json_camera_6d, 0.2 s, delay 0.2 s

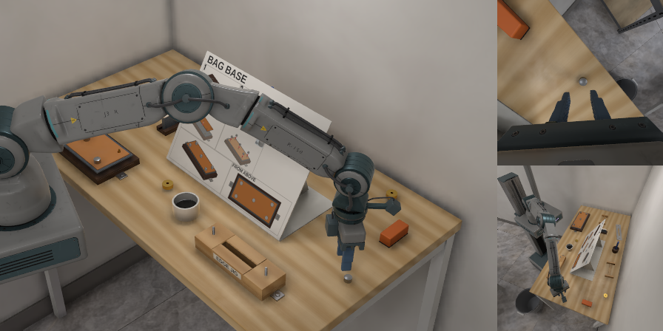R 202 195 1601, -1 79 61, 9 61 -79, 35. Base. Camera 1202, 0 -79 -62
{"arm": {"position": [0.202, 0.195, 1.601], "rotation": [0.996, -0.048, 0.077, 0.090, 0.608, -0.789], "gripper": 0.035}, "base": [0.000, 0.000, 0.000]}

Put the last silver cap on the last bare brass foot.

{"arm": {"position": [0.215, 0.233, 1.624], "rotation": [0.996, -0.055, 0.072, 0.090, 0.607, -0.789], "gripper": 0.035}, "base": [0.000, 0.000, 0.000]}
